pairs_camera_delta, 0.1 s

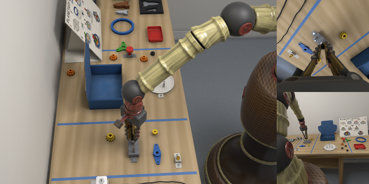R -20 176 1436, -1 64 77, -77 -50 40, 13. Camera 2105, 2 -64 -77

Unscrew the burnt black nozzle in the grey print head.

position x=+0 y=-1 z=+0 rotation rx=+0.5 ry=-18.2 rz=-21.9 grip=-13
